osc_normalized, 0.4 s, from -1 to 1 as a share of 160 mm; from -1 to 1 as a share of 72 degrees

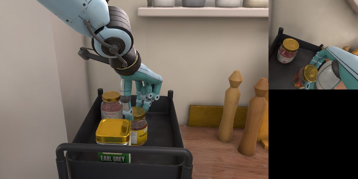R 362 -688 786, -1 -1 -100, 44 -90 0, 51, tips 18 22 148, 29 91 149, 7 90 148, -12 50 67, -26 49 61. Camera -78 -390 1069, 77 -51 -38, -55 -83 0

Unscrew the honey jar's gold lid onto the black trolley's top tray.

[0.017, 0.034, -0.049, 0.000, 0.000, 0.000, 0.38, 0.000, 0.000, 0.000, 0.000, 0.000, 0.000, 0.000, 0.000, 0.000, 0.000, 0.000, 0.000, -0.004, 0.008, -0.007]
